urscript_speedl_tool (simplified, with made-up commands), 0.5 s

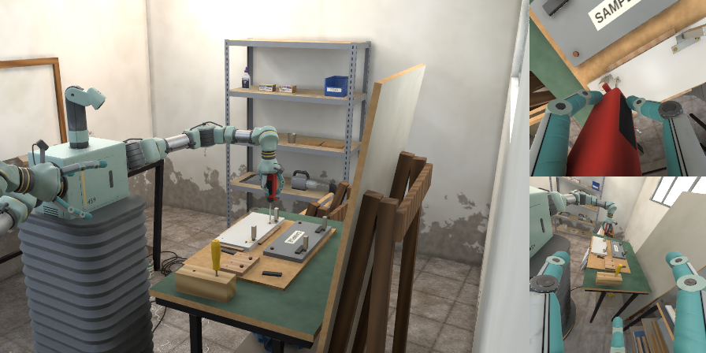R -454 397 1214, 61 29 74, 73 17 -67, 142, tips 0 -82 147, 71 41 147, -71 41 147. L 27 680 2009, 3 100 1, -42 2 -91, 38, tips 0 22 145, 29 -15 146, -22 -15 145. Base. Camera 859, 0 29 96, 100 -1 0

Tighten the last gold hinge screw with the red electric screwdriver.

right: speedl(in_tool([0.000, 0.000, 0.000, 0.00, 0.00, 0.00]), a=5)
right: rq_move(0)
right: set_thumb([0.000, 0.000, 0.000])
right: set_index([0.000, 0.000, 0.000])
right: set_middle([0.000, 0.000, 0.000])
left: speedl(in_tool([-0.007, -0.017, -0.008, 0.00, 0.00, 0.00]), a=5)
left: rq_move(213)
left: set_thumb([0.000, 0.000, 0.000])
left: set_index([-0.002, -0.002, 0.000])
left: set_middle([-0.002, 0.000, 0.000])
set_base([0.000, 0.000, 0.000])
